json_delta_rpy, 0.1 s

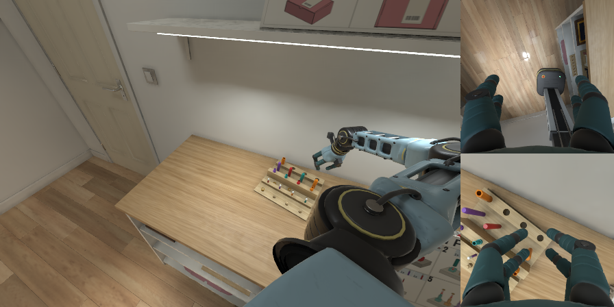R 203 -751 126, 24 -24 -94, -72 -70 -1, 27, tips 19 -22 131, 19 22 131, -19 21 131, -19 -21 131. L 504 211 389, 0 0 -100, 0 -100 0, 112, tips 19 66 131, 19 -66 131, -19 -66 131, -19 66 131. Base. Head -46 41. Camera 104 -65 684, 53 -54 -66, -72 -70 0

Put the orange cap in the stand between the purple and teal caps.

{"right": {"position": {"x": 1.7, "y": 0.6, "z": 0.1}, "rotation": {"roll": 0.0, "pitch": 0.2, "yaw": 0.0}, "grip": 0.24}, "left": {"position": {"x": 2.2, "y": 0.7, "z": -1.1}, "rotation": {"roll": 0.0, "pitch": 0.2, "yaw": 0.0}}, "base": {"forward": 0.4, "left": 0.0, "turn_left": 0.0}}
